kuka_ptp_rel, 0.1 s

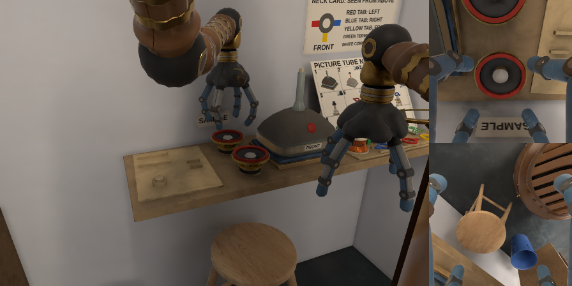R joints 11 -28 -4 137 -2 -110 -98, 313 -264 838, 0 0 -100, 0 100 0, 195, tips 0 -110 179, 109 0 179, 0 109 179, -109 0 179. L joints -17 42 -25 62 17 -100 -9, 718 -128 881, 1 0 -100, -66 75 -1, 110, tips 0 65 179, 65 0 179, 0 -65 179, -65 0 179. Torso joints 459. Camera -91 261 1180, 85 -36 -39, -40 -92 -2

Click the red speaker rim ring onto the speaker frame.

L: PTP_REL {A1 0.32, A2 -1.16, A3 -0.08, A4 3.67, A5 -0.19, A6 -2.42, A7 0.77}
L: GRIP(110.5)
